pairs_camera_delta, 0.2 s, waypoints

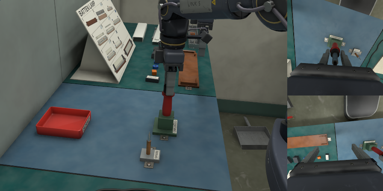R 192 -165 1017, -4 88 48, -13 47 -87, 110. L 70 -23 844, -4 88 48, 4 48 -88, 36. Base. Camera 524, 4 -87 -48

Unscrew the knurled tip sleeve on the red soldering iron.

R: position x=+0 y=+0 z=+0 rotation rx=+0.1 ry=+0.0 rz=+0.0 | L: position x=+0 y=+0 z=+0 rotation rx=-0.7 ry=+25.1 rz=+13.6 | base forward=+0 left=+0 turn_left=+0.0
